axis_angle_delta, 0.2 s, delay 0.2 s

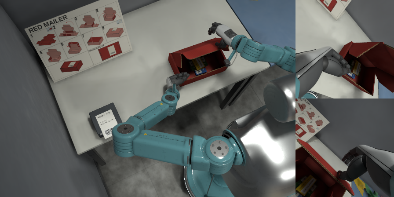R 507 -36 1030, 35 3 -94, 94 7 35, 37, tips 15 24 123, 21 77 126, 5 76 125. L 461 107 881, 19 -95 -24, -71 -30 63, 0, tips 15 -39 125, 21 -51 125, 5 -45 123. Base. Camera 22 500 2122, 31 -14 -94, -42 -91 0

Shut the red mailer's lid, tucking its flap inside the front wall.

right position: -3.2 0.2 -3.0; rotation: -0.75 0.65 -0.09 0.1; gripper: 5.0; thumb: -0.1 -1.3 0.1; index: 0.0 0.0 0.0; middle: 0.0 0.0 0.0
left position: -0.1 -0.2 -0.4; rotation: -0.67 0.74 0.02 0.6; thumb: 0.0 -0.5 -0.2; index: 0.0 0.2 -0.1; middle: 0.0 -0.4 0.2
base: 0.0 0.0 0.0
